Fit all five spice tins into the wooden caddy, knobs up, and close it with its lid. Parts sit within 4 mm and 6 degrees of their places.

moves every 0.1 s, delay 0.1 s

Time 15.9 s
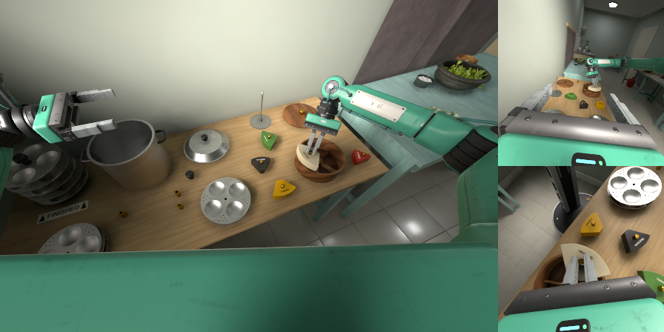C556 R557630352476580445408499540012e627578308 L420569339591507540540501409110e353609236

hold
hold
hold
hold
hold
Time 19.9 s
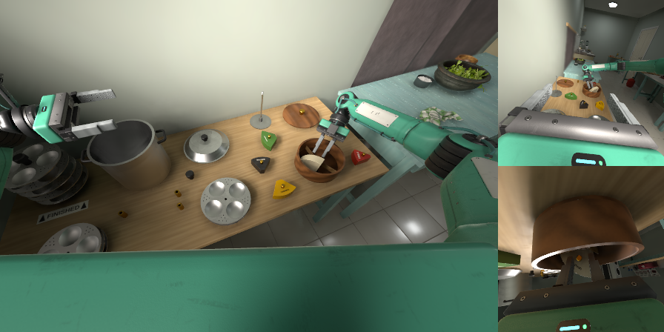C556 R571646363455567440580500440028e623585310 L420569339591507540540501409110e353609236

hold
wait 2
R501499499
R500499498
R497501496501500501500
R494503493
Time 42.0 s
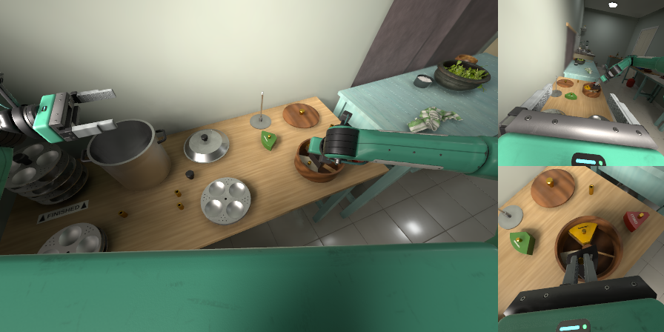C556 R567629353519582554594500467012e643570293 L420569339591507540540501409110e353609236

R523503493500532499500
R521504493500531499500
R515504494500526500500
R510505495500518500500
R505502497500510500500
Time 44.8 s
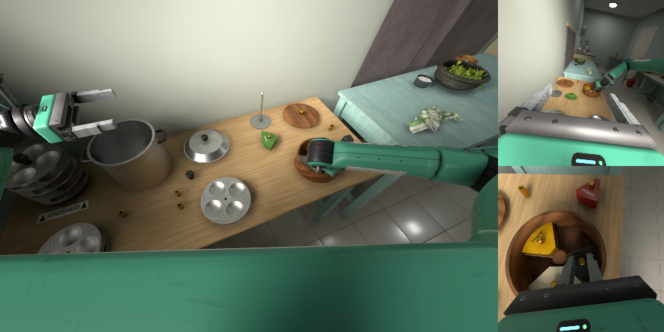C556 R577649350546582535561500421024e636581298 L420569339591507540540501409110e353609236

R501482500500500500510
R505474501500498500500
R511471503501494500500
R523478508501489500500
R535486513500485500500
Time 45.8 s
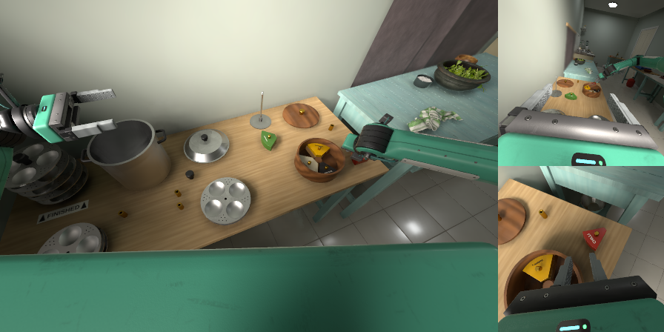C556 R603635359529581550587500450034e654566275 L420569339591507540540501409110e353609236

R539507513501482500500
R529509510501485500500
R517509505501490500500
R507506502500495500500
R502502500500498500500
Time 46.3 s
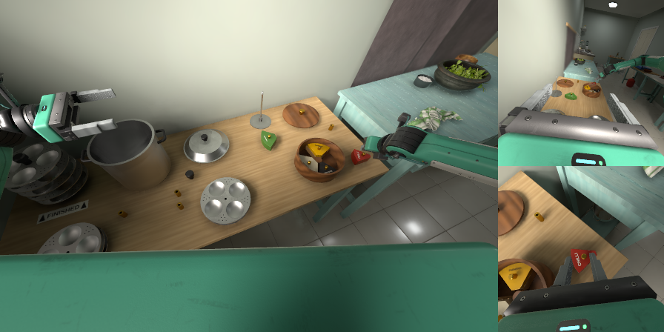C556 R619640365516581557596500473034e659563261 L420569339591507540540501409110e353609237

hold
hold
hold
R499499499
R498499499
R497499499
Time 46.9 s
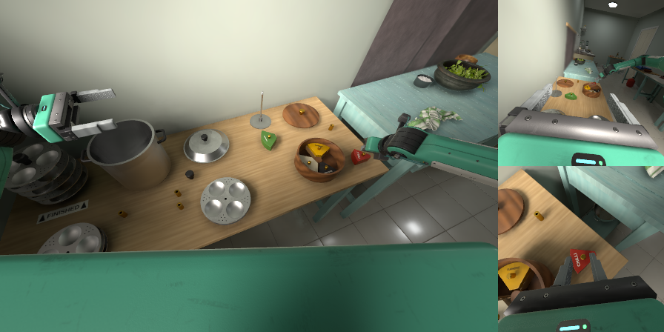C556 R619640365515581557597500474034e659563261 L420569339591507540540501409110e353609237

hold
hold
hold
R503506503
R505514507
R505519507
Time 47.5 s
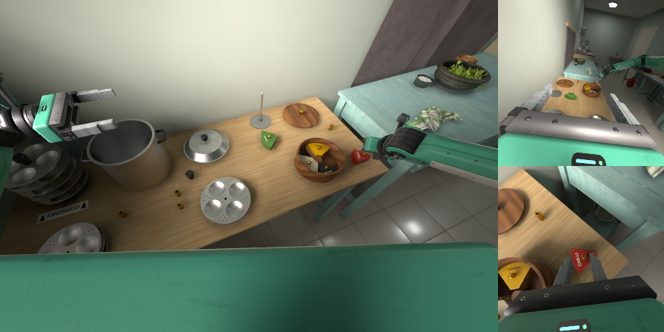C556 R619641365515581557597500474034e659563262 L420569339591507540540501409110e353609237

R504518505
R502513502
R501508500
R500503499
hold
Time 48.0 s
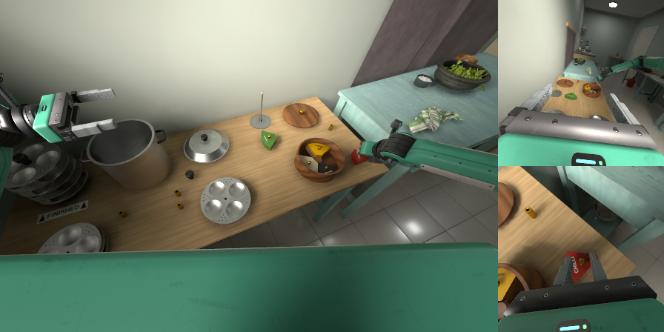C556 R620649368515581557597500474034e657566265 L420569339591507540540501409110e353609236

hold
R500499499500500500466
hold
hold
hold
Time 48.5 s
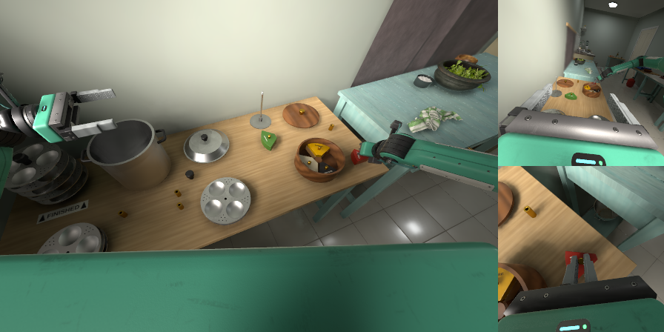C556 R620650368515581557597500474012e657566265 L420569339591507540540501409110e353609236

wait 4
R501499499
hold
R501499499
hold
hold
R499490499
R497481499500501500500
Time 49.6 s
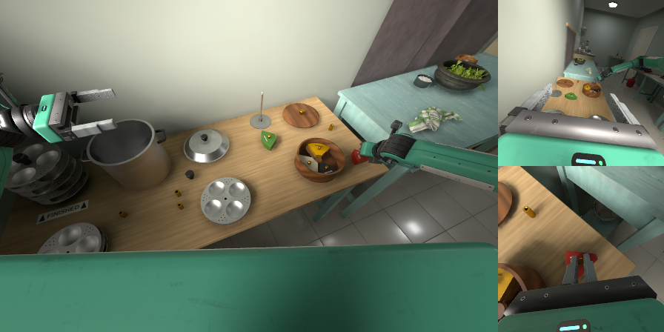C556 R621649368515581557597500474012e657566265 L420569339591507540540501409110e353609236

R489470500500504500500e500492503
R478464501500508500500e497493512
R468466502500511500500
R461474502500513500500
R457481501500513500500
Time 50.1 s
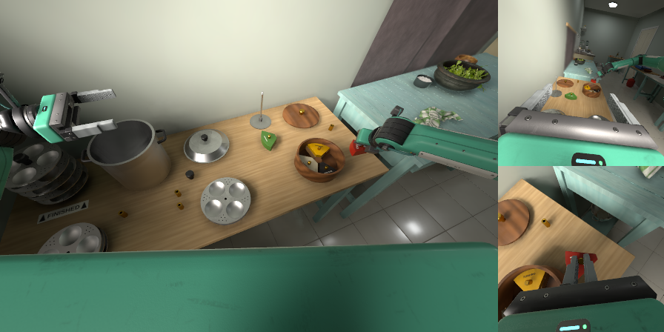C556 R610634369522581555593500462012e656564269 L420569339591507540540501409110e353609237

R455485501500513500500
R454489501500513500500e475506546
R454492502500514499500
R453496501500514499500
R453498501500514500500
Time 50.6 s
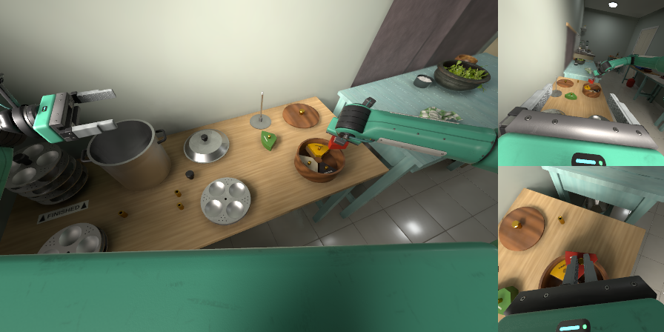C556 R586628370535581547580500441012e645568290 L420569339591507540540501409110e353609236

R454501501501514500500
R456503500500514500500e459512539
R467506499500512500500e466510529
R480507500500509500500
R492505499
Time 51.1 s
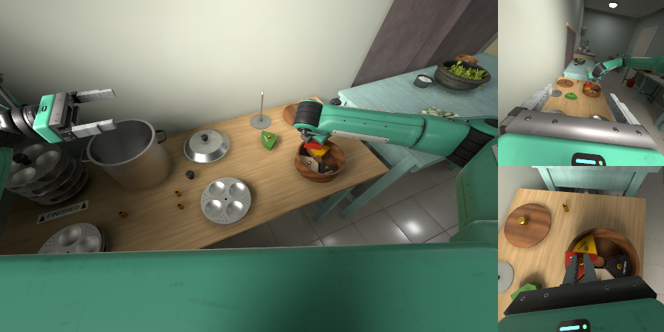C556 R566630370546581538564500423012e626574311 L420569339591507540540501409110e354609236

R498501499
hold
hold
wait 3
R502499499
hold
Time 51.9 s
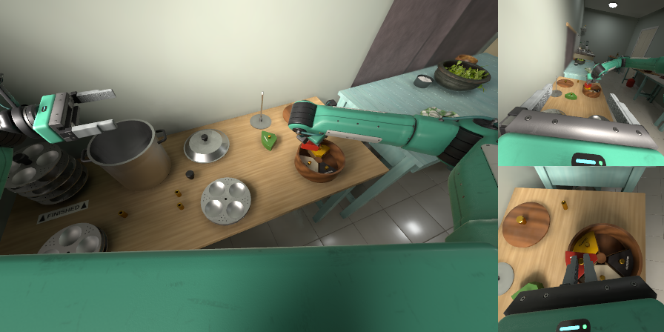C556 R564631370546581537562500422012e623575313 L420569339591507540540501409110e353609236

hold
hold
R499505499
R499512500
R499519500
R500524499
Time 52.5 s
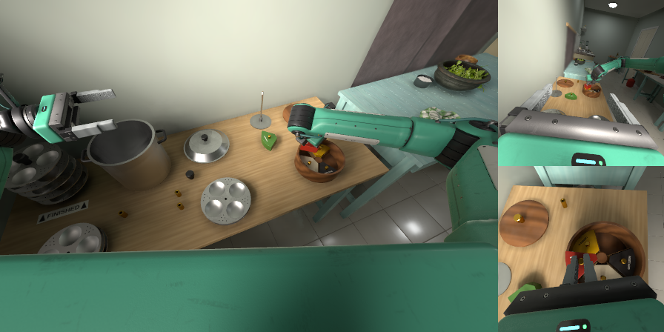C556 R564635371546581537562500422012e623577313 L420569339591507540540501409110e353609236

R501527499
R501526499
R500521499
R501514499
R500507499
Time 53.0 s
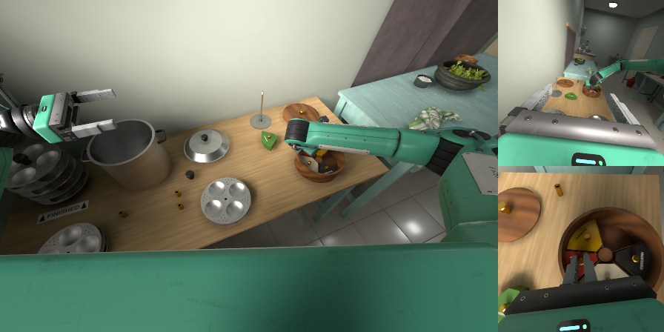C556 R564648371546581537562500422012e621583312 L420569339591507540540501409110e353609236

hold
hold
hold
R500503499500500500512
hold
R500502499499500501500
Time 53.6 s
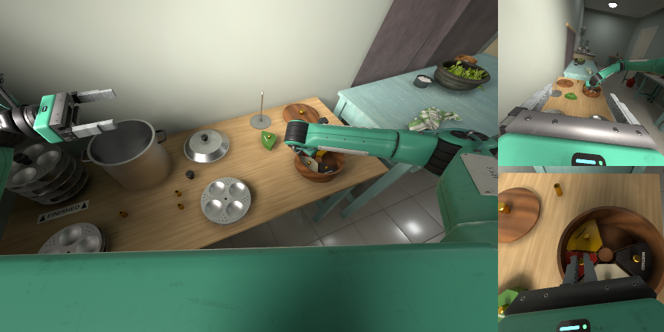C556 R564648371547580537562500421015e620584313 L420569339591507540540501409110e353609237

hold
R500500499
R500492499
R500483500500500500511e501490503
R497473501e500486505
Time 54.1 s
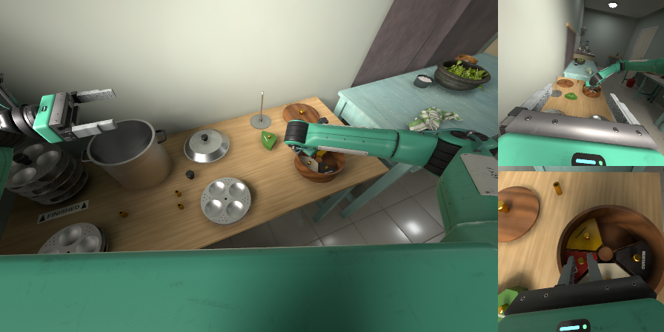C556 R564648371546581536562500421024e621583312 L420569339591507540540501409110e353609236

R492471503499501501500e495487508
R478477509498503502500
R465485516498504503500
R457492520498504503500
R456496521498505503500
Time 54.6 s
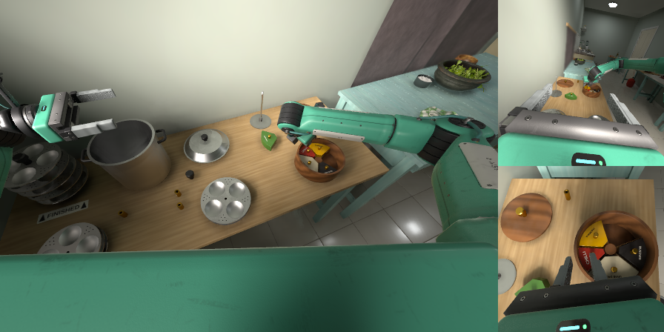C556 R555636375545583533559500419035e614579319 L420569339591507540540501409110e353609236

R456499520498505503500
R456501519498504503500
R457504520498504503500
R459507519499504504500
R468510514499503503500
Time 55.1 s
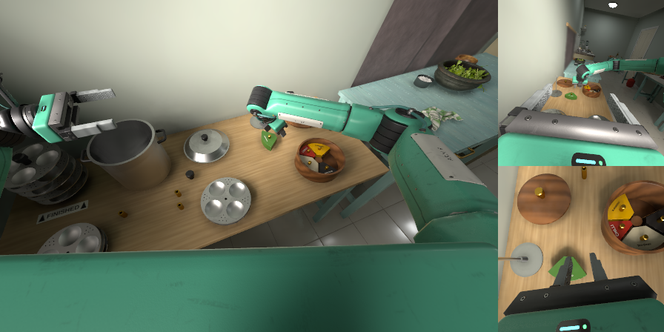C556 R531636386544586526552499415035e589581329 L420569339591507540540501409110e353609236

R479511509499503503500
R490507504
hold
hold
hold
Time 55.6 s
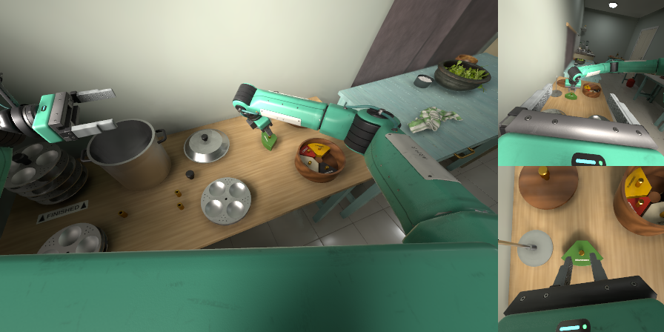C556 R521640391541588522548499412035e578583331 L420569339591507540540501409110e354609236

R506507502501499500500
R511515505501499499500
R512520504501500499500
R508519503
R505515501
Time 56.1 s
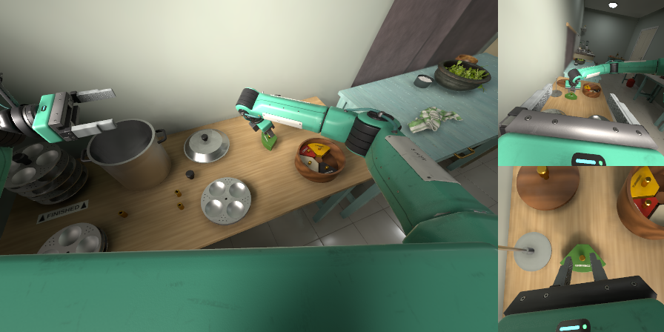C556 R524645393542588524549500413035e579585330 L420569339591507540540501409110e353609236

R502509500
R501504499
hold
hold
R501500499500500500466
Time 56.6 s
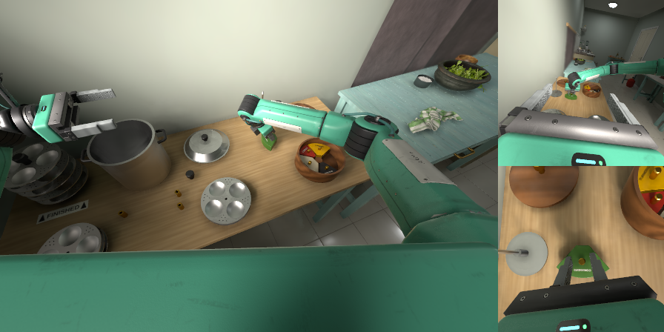C556 R525650393542587524549500413035e579588329 L420569339591507540540501409110e353609236

hold
hold
hold
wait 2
R503489498500499500500
R505478497500495500500
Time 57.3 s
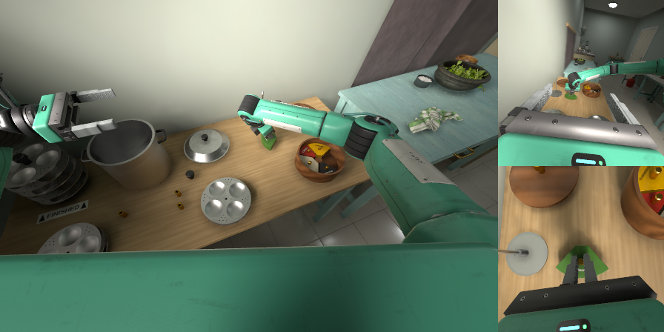C556 R525650393542587524549500413012e579588329 L420569339591507540540501409110e353609236

R511470496500485501500
R516470494500474501500
R521475492500469500500
R523480491500467500500
R524486489499467500500e551483482
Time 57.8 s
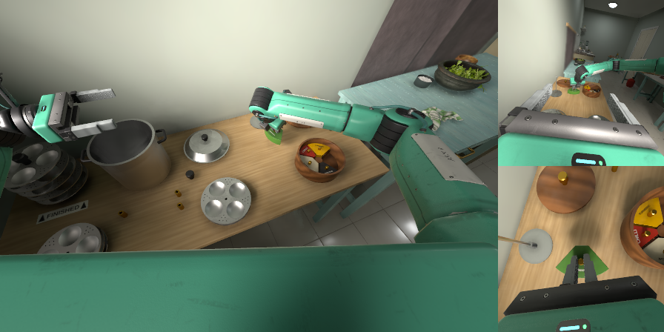C556 R531638391532587537575501433012e595580327 L420569339591507540540501409110e353609236

R525487489499467500500e551484478
R526489488500467501500e550486474
R527491487500467501500e549488470
R528492486500466500500e545489468
R527493485500466500500e542489466
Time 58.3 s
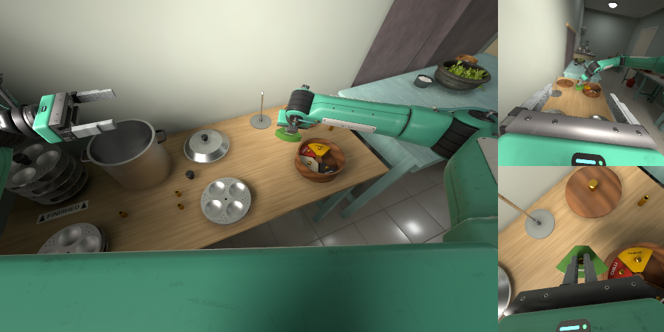C556 R544632385505588548599500488012e622572314 L420569339591507540540501409110e353609236

R527494484500467500500e539487465
R527495484499467500500
R527496484499467500500
R527497484500467501500
R527498484500468501500
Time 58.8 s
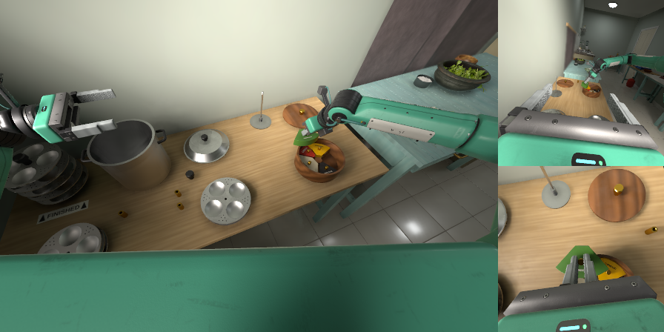C556 R558629377478588542588500547012e641566296 L420569339591507540540501409110e353609236

R526499484500469500500
R524499484500469500500
R524500483500468500500
R525500483500467500500
R525501483500466500500
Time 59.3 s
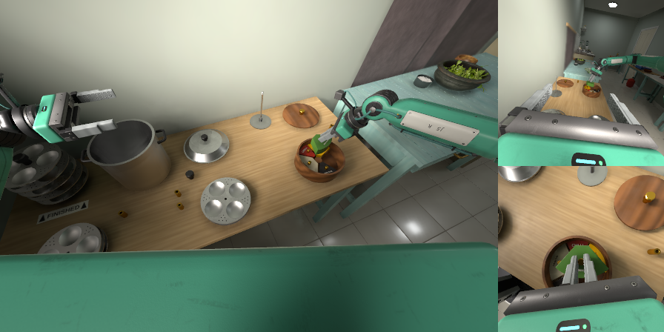C556 R571629369458588523548500587012e650565283 L420569339591507540540501409110e353609236

R523503484500466500500
R520503486500467500500e498500504
R515504489500473500500
R510504492500480500500
R505503495500489500500
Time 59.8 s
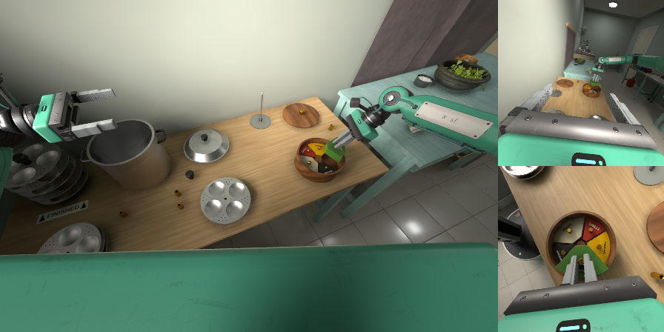C556 R582631362453588496493500600012e650565282 L420569339591507540540501409110e353609236

hold
hold
hold
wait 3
R499499499
hold
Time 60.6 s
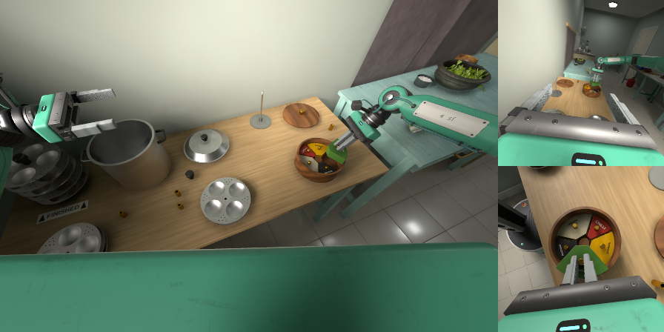C556 R584632361453588492484500599012e650566283 L420569339591507540540501409110e353609236

hold
hold
R502502500
R503508500
R502516500
R501523499
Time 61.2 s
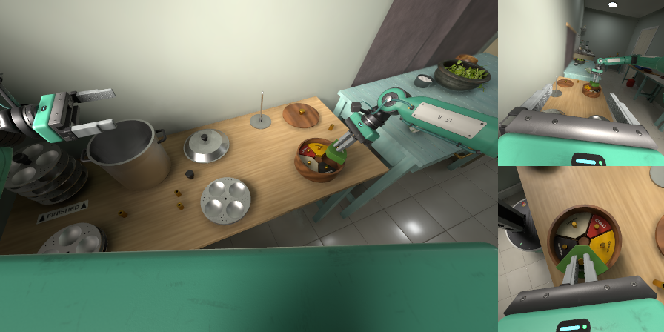C556 R584634361453588492483500599012e650566283 L420569339591507540540501409110e353609236

R500527499
R500526499
R500520499
R500513499
R500506499
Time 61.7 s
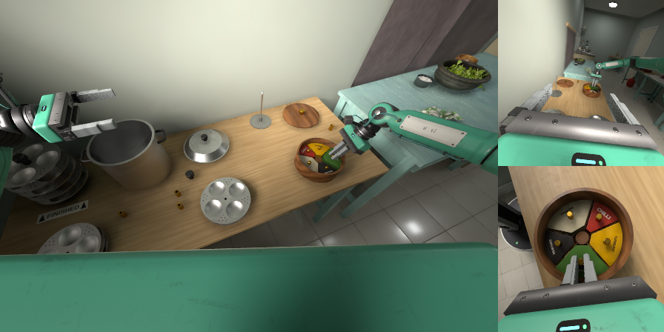C556 R584648361453588492483500599012e648571285 L420569339591507540540501409110e353609236

hold
hold
R500500499500500500512
hold
hold
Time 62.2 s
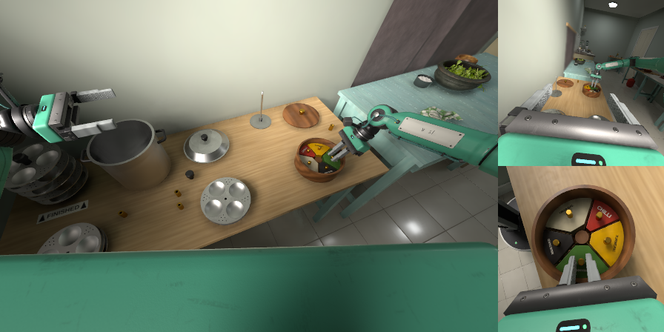C556 R584649361453588492484500599024e648572285 L420569339591507540540501409110e353609236

hold
R500495499
R500487499
R499478504500503500526
R497471511500508501500e500489503
R493474525500515502500
